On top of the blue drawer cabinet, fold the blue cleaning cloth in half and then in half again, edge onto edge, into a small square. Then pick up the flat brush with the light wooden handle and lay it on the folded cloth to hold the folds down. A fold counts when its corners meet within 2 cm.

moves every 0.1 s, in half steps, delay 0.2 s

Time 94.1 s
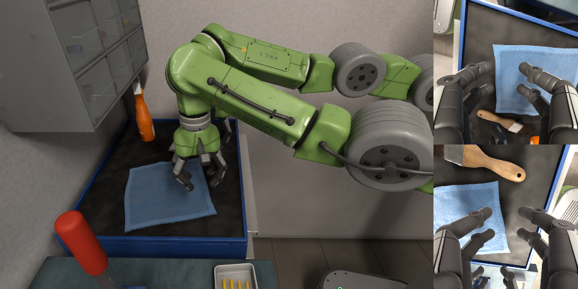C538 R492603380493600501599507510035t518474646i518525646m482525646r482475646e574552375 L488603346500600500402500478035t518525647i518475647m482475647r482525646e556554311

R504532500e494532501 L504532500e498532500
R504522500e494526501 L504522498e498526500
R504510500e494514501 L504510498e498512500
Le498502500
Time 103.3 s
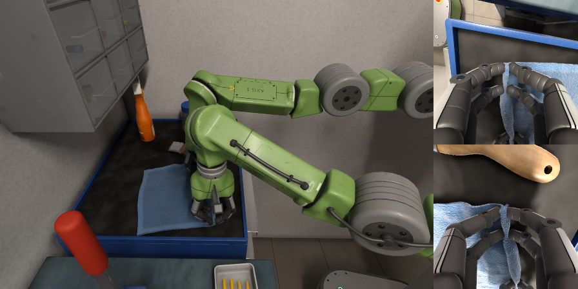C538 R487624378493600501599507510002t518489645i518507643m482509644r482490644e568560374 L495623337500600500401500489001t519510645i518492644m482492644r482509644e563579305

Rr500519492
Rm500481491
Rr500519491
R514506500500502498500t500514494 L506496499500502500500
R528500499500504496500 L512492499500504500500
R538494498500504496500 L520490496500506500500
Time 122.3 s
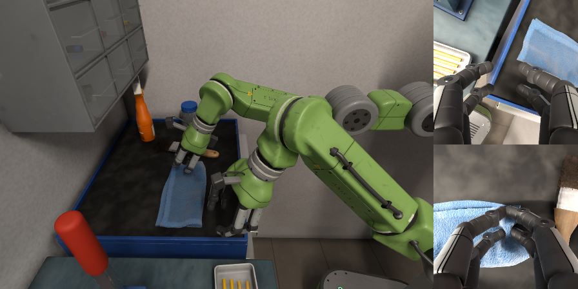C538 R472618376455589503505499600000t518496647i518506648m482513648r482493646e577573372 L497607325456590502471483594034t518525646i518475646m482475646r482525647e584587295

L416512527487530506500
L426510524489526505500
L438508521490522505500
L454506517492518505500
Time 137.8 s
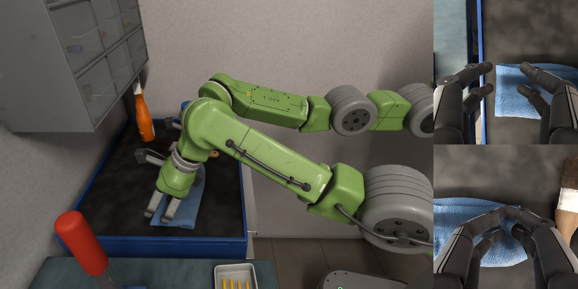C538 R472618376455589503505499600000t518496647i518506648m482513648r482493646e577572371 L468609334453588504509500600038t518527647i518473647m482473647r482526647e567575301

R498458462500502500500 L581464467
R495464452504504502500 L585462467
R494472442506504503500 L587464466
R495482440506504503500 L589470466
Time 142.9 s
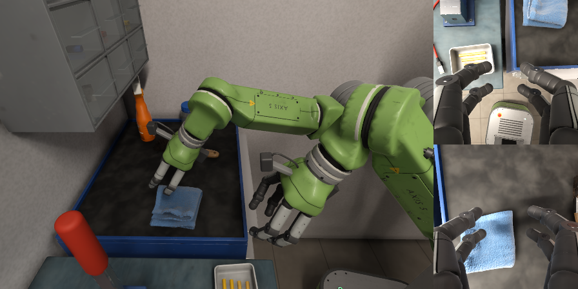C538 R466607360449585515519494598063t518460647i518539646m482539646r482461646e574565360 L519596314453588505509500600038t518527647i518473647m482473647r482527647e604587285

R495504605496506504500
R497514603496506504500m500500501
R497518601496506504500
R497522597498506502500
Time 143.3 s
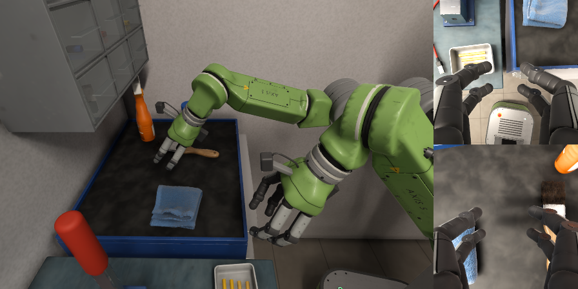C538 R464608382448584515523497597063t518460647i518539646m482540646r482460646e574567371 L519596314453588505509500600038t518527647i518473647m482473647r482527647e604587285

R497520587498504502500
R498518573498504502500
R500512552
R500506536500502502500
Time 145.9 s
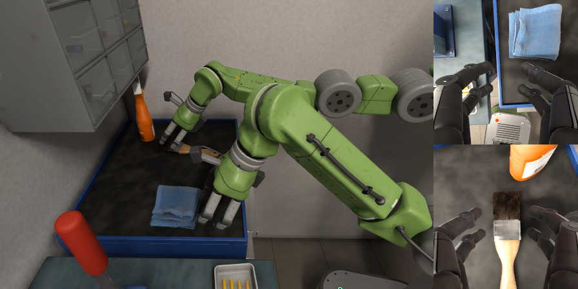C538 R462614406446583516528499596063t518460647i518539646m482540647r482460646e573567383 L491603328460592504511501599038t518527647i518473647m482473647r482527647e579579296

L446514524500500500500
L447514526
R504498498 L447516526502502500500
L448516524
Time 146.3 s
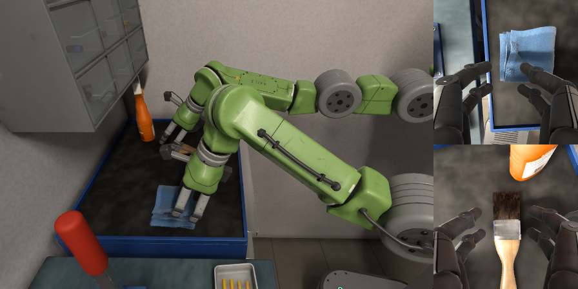C538 R462614405446583516528499596063t518460647i518539646m482540647r482460646e573567383 L478607334462592504511501599038t518527647i518473647m482473647r482527647e569574301

L456512519500502500500
L469508513
L485502508
hold
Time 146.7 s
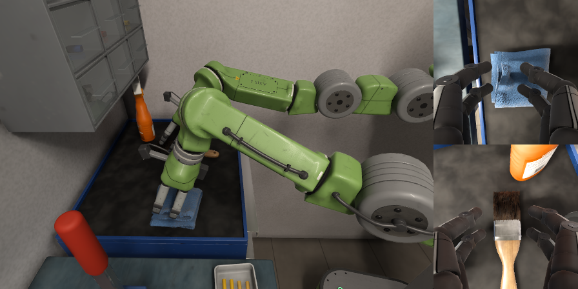C538 R462614405447583516528499596063t518460647i518539646m482540647r482460646e573567383 L469610338463593504512501599038t518527647i518473647m482473647r482527647e561567304

hold
hold
hold
hold
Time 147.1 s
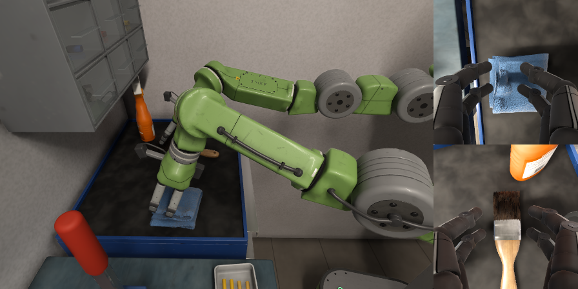C538 R462614405446583516528499596063t518460647i518539646m482540647r482460646e573567383 L468610339463593504512501599038t518527647i518473647m482473647r482527647e561567305

hold
L504498496
L504498496
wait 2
L500512500
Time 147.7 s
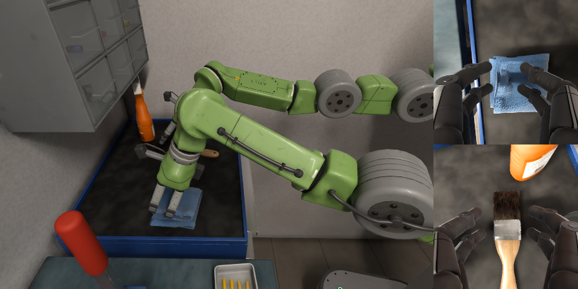C538 R462614405446583516528499596063t518460647i518539646m482540647r482460646e573567383 L468610338463593504512501599038t518527647i518473647m482473647r482527647e561567304

L500524500502500500500
L500528498
L500526498
L502522498
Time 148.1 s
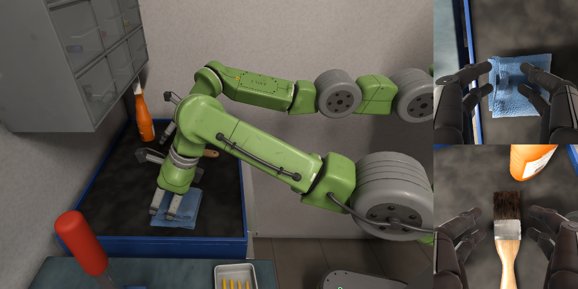C538 R462614405447583516528499596063t518460647i518539646m482540647r482460646e573567383 L467614339463593505512500599038t518527647i518473647m482473647r482527647e561569304

L504520498
hold
L504502500
hold
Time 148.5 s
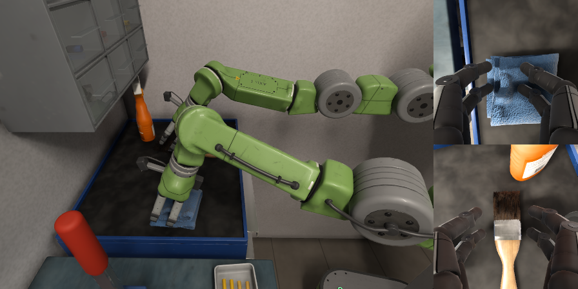C538 R462614405446583516528499596063t518460647i518539646m482540647r482460646e573567383 L467618338463593505512500599038t518527647i518473647m482473647r482527647e561571304

hold
Le490510503
hold
L502502498
L504506498r500501499
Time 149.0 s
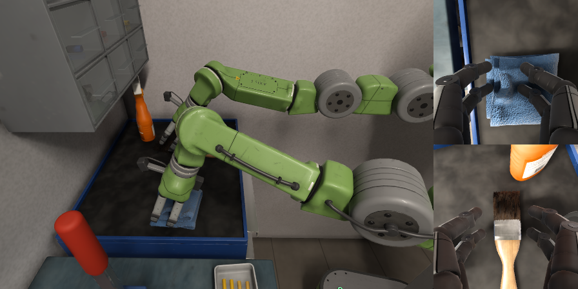C538 R462614405446583516528499596063t518460647i518539646m482540647r482460646e573567383 L467618339463593505512500599038t518527647i518473647m482473647r482527647e561572304

L504506498
L504506500t500497500i500503500m500503500r500498500
L502508502t500495499i500507498m500507498r500493499
L504508504t500489497i500517495m500516495r500484496
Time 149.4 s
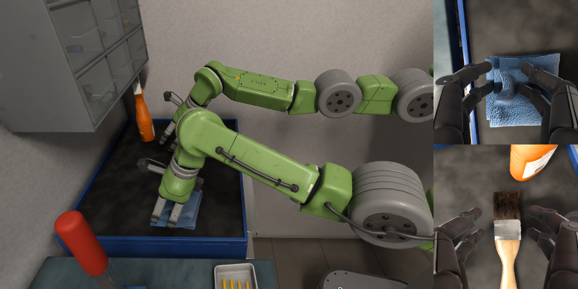C538 R462614405446583516528499596063t518460647i518539646m482540647r482460646e573567383 L467619339463593505512500599038t518527647i518473647m482473647r482527646e561573304

L504508504t500483494i500524491m500524491r500475492
L504508504t500484494i500521492m500522492r500477492
L502506504t500489496i500515494m500516494r500484494
L504506504t500493498i500510497m500514495r500485495
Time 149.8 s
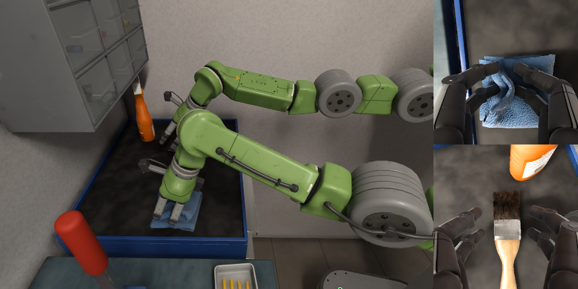C538 R462614405446583516528499596063t518460647i518539646m482540647r482460646e573567383 L467620340463593505512499599003t518512642i518493641m482489642r482511642e561573305

R504498500 L505506506t500492498m500515495
L505506506t500491497i500511496m500516494r500485494
L505508508i500512495m500517493r500484493
L505508508t500490496m500518493
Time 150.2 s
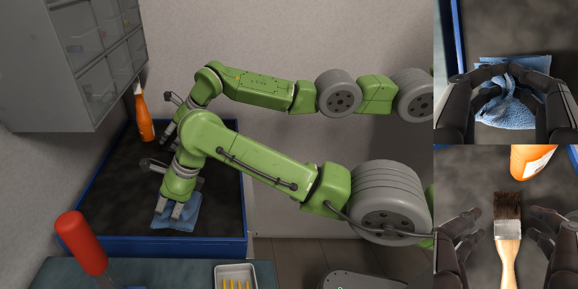C538 R463614405446583516528499596063t518460647i518539646m482540647r482460646e573566383 L467621341463593505512500599000t518510643i518494642m482489643r482509643e561573305

L505508508i500513494
L505508508r500483493
L505508508t500489496
L505508508i500514494m500519492
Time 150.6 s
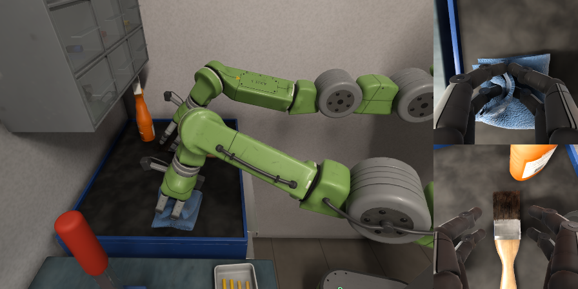C538 R463614405446583516528499596063t518460647i518539646m482540647r482460646e573566383 L468621342463593505512500599000t518510644i518494642m482490643r482509643e561572306

hold
L504510502t500489495i500515493m500520492r500482492
Lt500488494
Li500515492
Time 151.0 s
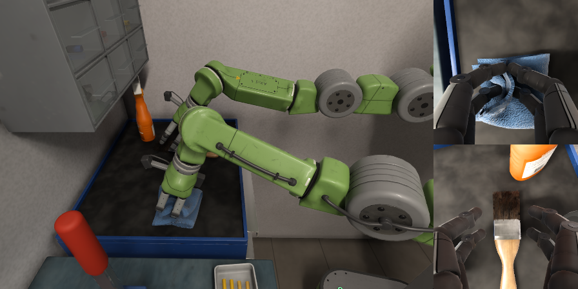C538 R463614405446583516528499596063t518460647i518539646m482540647r482460646e573566383 L468621343462593505512500599000t518509644i518494643m482489644r482509644e560572306

Lm500521491
Lr500481492
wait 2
L502492498i500516492r500481491
L504484498
L502478496
L504474496
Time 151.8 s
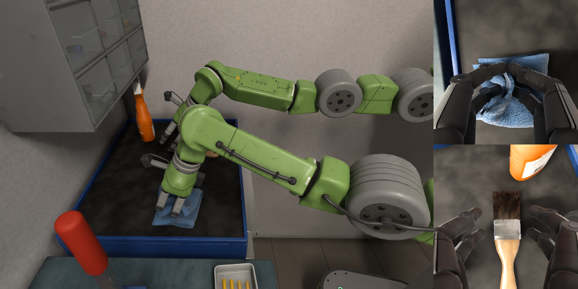C538 R462614405447583516528499596063t518460647i518539646m482540647r482460646e573566383 L468619343463593505512500599000t518509644i518494643m482489645r482509645e560571306

L503470494t500487494m500521490r500480490
L503472494
hold
hold
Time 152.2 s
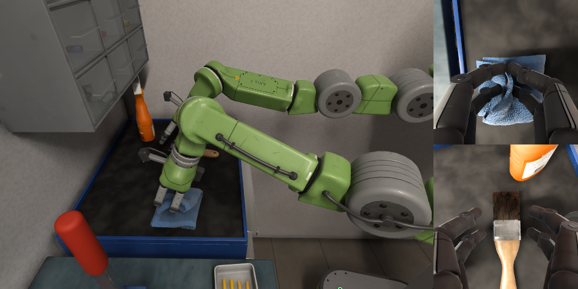C538 R462614405446583516528499596063t518460647i518539646m482540647r482460646e573567383 L468614342463593505512500599000t518509645i518494643m482490645r482509645e560569306

L504498500
hold
L504498498
L503498490
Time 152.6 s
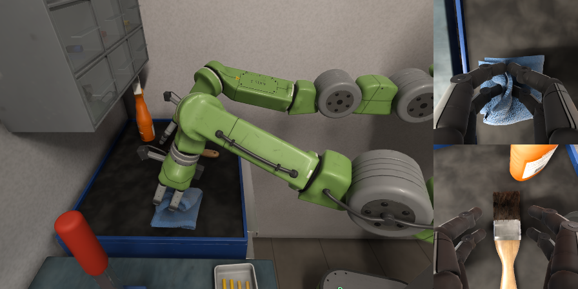C538 R462614405447583516528499596063t518460647i518539646m482540647r482460646e573567383 L468613342463593505512500599000t518509645i518494643m482490645r482509645e560569306

L502498484
L500498486
Li500516492
Lt500493497i500510496m500514494r500487494
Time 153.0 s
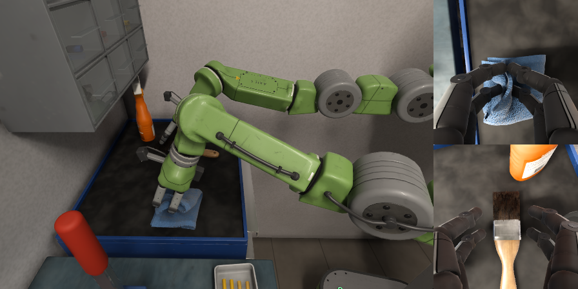C538 R462614405446583516528499596063t518460647i518539646m482540647r482460646e573567383 L467613340463593505512500599000t518509645i518494643m482490645r482509645e560570305

Lt500503500i500497501m500501499r500500499
Lt500510501i500488503m500492501r500509501
Lt500510502i500486504m500490502r500510502
Li500488503m500490502r500510502
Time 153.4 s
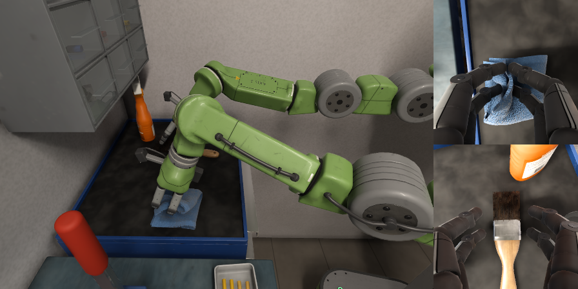C538 R462614405447583516528499596063t518460647i518539646m482540647r482460646e573567383 L467613340463593505512500599006t518513645i518491644m482487645r482513645e560569305

Lt500503501i500495501m500496501r500504501
hold
L504500498
L503500490m500501500
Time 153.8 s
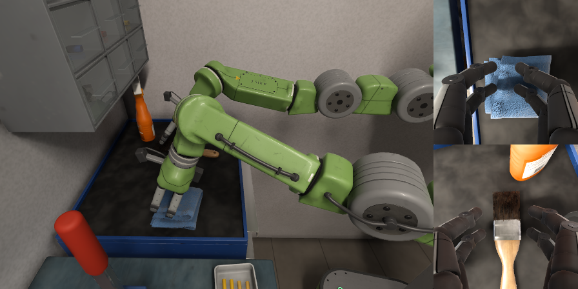C538 R462614405447583516528499596063t518460647i518539646m482540647r482460646e573567383 L467613340463593505512500599024t518520647i518480647m482479647r482521647e560569305

L502500482
L499496476
L499490476
L502478482
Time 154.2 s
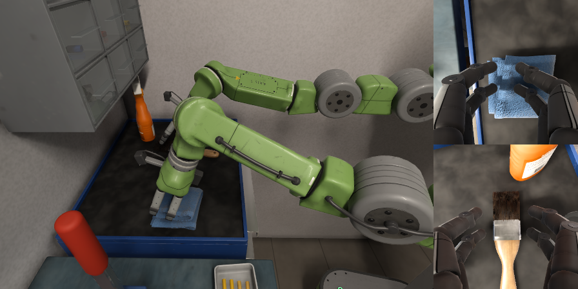C538 R462614405446583516528499596063t518460647i518539646m482540647r482460646e573567383 L467613337463593505512500599024t518520647i518480647m482480647r482521647e560570303

L503468488
L501466494
L504472496
L504484498
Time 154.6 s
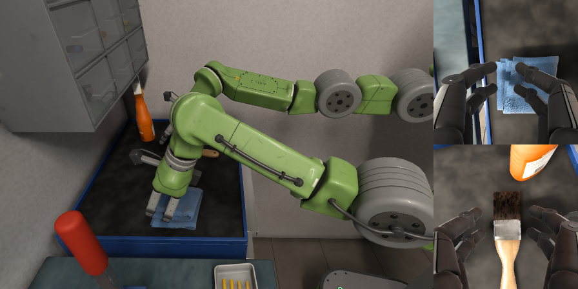C538 R462614405446583516528499596063t518460647i518539646m482540647r482460646e573567383 L467608334463593505512500599024t518520647i518480647m482480647r482521647e560568302

hold
hold
hold
L505510508t500505500i500495500m500495500r500505500
L508522515t500507500i500493500m500493500r500506500
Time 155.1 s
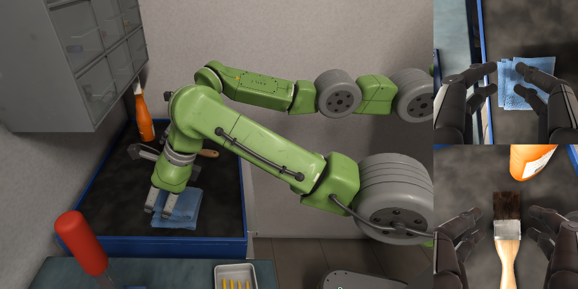C538 R462614405447583516528499596063t518460647i518539646m482540647r482460646e573567383 L467606334463593505512500599024t518520647i518480647m482480647r482521647e560567302

L508530519
L508532519r500503500
L508530515
L507526507
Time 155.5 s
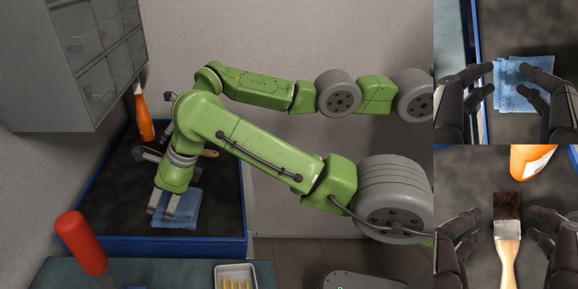C538 R462614405446583516528499596063t518460647i518539646m482540647r482460646e573567383 L467611337463593505512500599037t518527647i518474647m482474647r482526647e560570304

L504522502500500500500
L504520500
hold
L502504498
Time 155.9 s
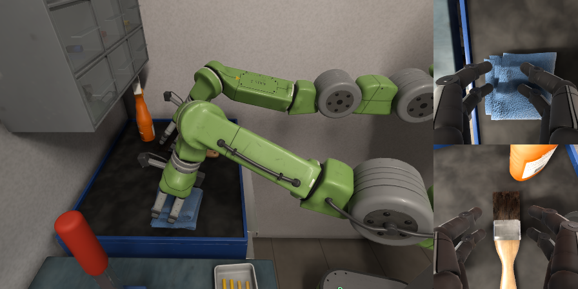C538 R462614405446583516528499596063t518460647i518539646m482540647r482460646e573567383 L468617339463593505512500599038t518527647i518473647m482473647r482527647e561572304

L502498498
hold
hold
L502502498
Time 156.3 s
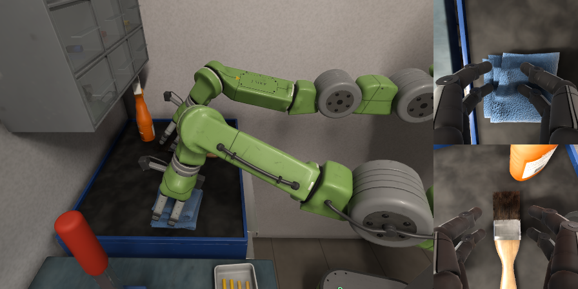C538 R462614405446583516528499596063t518460647i518539646m482540647r482460646e573567383 L468618339463593505512500599038t518527647i518473647m482473647r482527647e561573304

L502504498
L504504498
L504504500t500497500i500503500m500503500r500497500
L504504502t500495498i500507498m500507498r500493498
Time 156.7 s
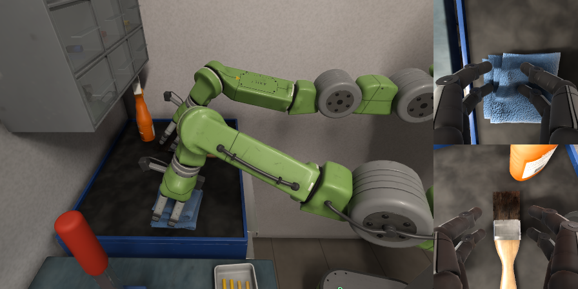C538 R462614405446583516528499596063t518460647i518539646m482540647r482460646e573567383 L468619339463593505512500599038t518527647i518473647m482473647r482527647e561573304

L504502504t500497500i500503500m500503500r500498500
L502500504t500498499i500503499m500503499r500497499
L502500504t500494499i500509498m500509498r500491498
L505500506t500496500i500504500m500504500r500497501
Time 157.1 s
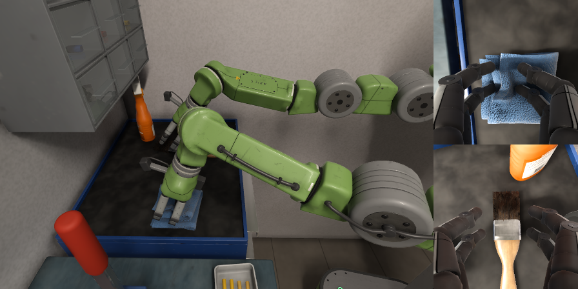C538 R462614405446583516528499596063t518460647i518539646m482540647r482460646e573567383 L468619340463593505512500599030t518523646i518477646m482477646r482523646e561573305

L505502506i500503501m500503501r500498501
L505502506t500498501i500501501m500501501r500498501
L505502506t500497501i500503501m500504501r500498502
L503502506t500496500i500504500m500505500r500498501
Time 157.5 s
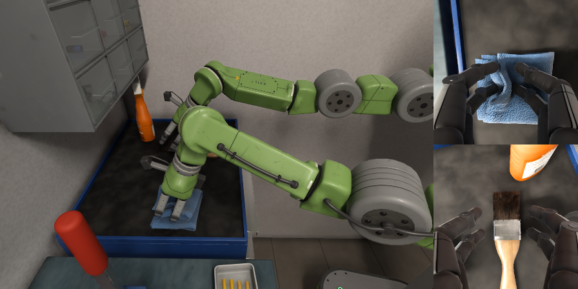C538 R462614405446583516528499596063t518460647i518539646m482540647r482460646e573567383 L468620341463593505512500599020t518519646i518482646m482482646r482517645e561573305

L503502506t500495500i500505500m500505500r500497501
L503504506t500495500i500505500m500505500r500497501
L503504506t500495500i500505500m500506500r500497501
L505504506t500495500i500505500m500506499r500497501
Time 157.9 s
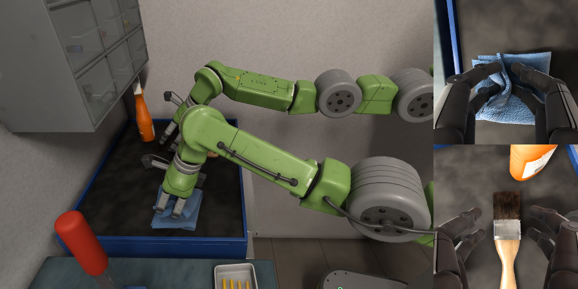C538 R463614405446583516528499596063t518460647i518539646m482540647r482460646e573567383 L468620343463593505512500599010t518513647i518487647m482486647r482512646e561572306

L504504504t500495500i500505500m500507499r500497501
Lt500495500i500505500m500503499r500496501
Lt500495500i500506500r500496501
L502506500t500494499i500507499r500495500
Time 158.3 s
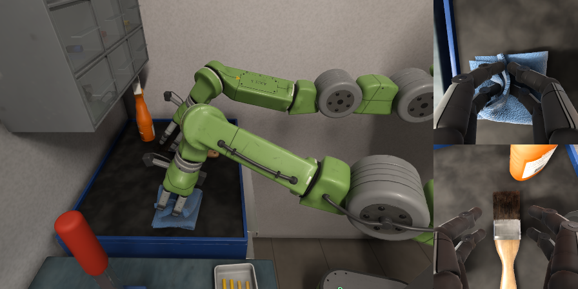C538 R463614405446583516528499596063t518460647i518539646m482540647r482460646e573566383 L469620344463593505512500599002t518509647i518491648m482486648r482509647e561572307

Lt500496499i500505498m500507498r500497499
Lt500489495i500515493m500517493r500488495
Lt500483491i500524487m500527488r500480489
Lt500479488i500529483m500531484r500475485
Lt500480489r500475486
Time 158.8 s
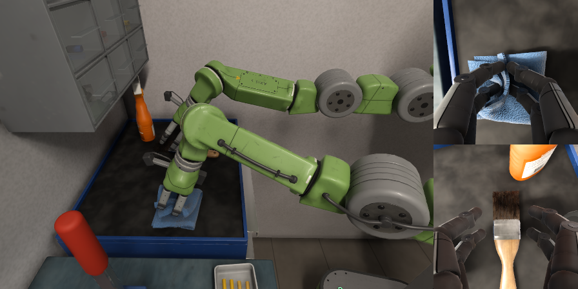C538 R463614406446583516528499596063t518460647i518539646m482540647r482460646e573566383 L469620344463593505512500599000t518507647i518491648m482487648r482506646e561572307

hold
L502496498
L504488502
L504478504500498500500
L505468506
L507458507500498500500
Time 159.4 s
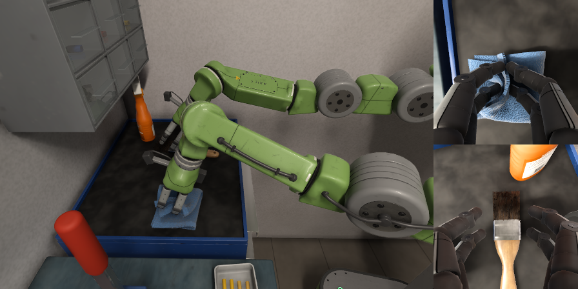C538 R462614405447583516528499596063t518460647i518539646m482540647r482460646e573567383 L469618345463593505512500599000t518507647i518491648m482487648r482507646e561571307

L507456505500498500500
L506458499500496500500
L507468489500494500500
L506476481500494500500
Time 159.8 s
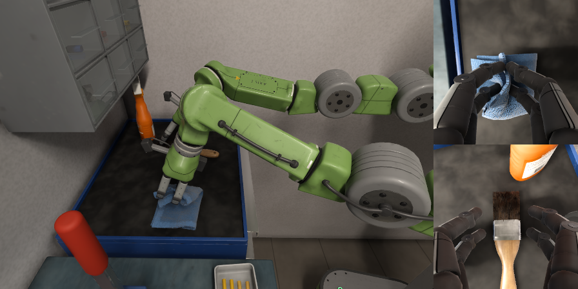C538 R462614405446583516528499596063t518460647i518539646m482540647r482460646e573567383 L469610346463593504510500600000t518507647i518491648m482487648r482507646e560566308

L504494477500494500500
L504510477
L502520480500498500500
L502518484500498500500
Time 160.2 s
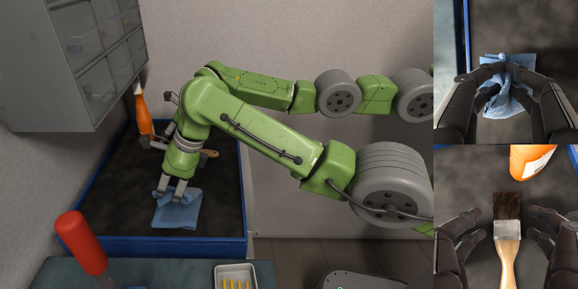C538 R462614405446583516528499596063t518460647i518539646m482540647r482460646e573567383 L470608342463593502506500600000t518507647i518491648m482487648r482507646e561567307

L503510492
hold
hold
hold
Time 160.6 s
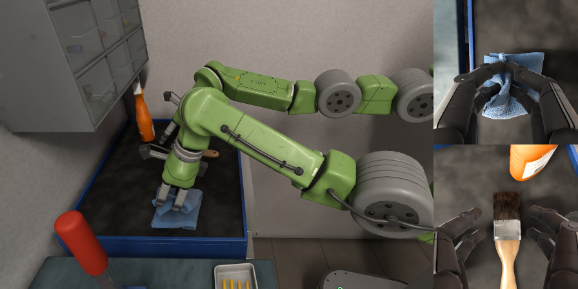C538 R462614405446583516528499596063t518460647i518539646m482540647r482460646e573567383 L470611340463593502505500600000t518507647i518491648m482487648r482507646e561569306

hold
L501502490
L500506484
L500510482
L502512486
L503514490
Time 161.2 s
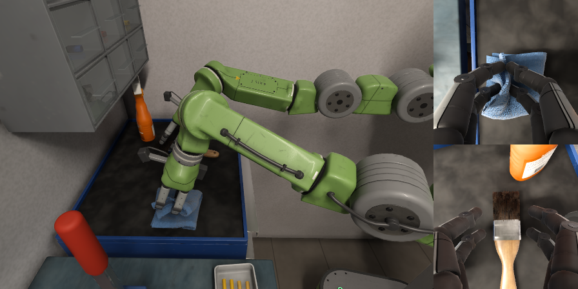C538 R462614405447583516528499596063t518460647i518539646m482540647r482460646e573567383 L469612338463593502505500600000t518507647i518491648m482487648r482507646e561571305

L501518492
L501518494
L501516494
L504514496
